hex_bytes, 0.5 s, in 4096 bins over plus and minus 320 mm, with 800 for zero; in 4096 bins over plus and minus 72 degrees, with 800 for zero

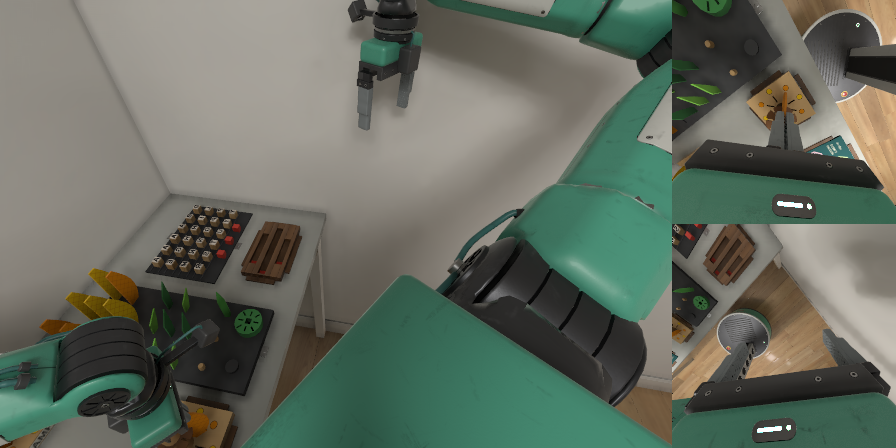R 91 254 546, 0 100 0, 67 0 74, 110. L -235 528 114, 0 100 0, 57 0 -82, 2. Base. Camera 656, 0 71 70, 100 0 0

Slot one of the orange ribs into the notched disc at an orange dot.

8008008008008008000007FE804831800800800FF6800800800
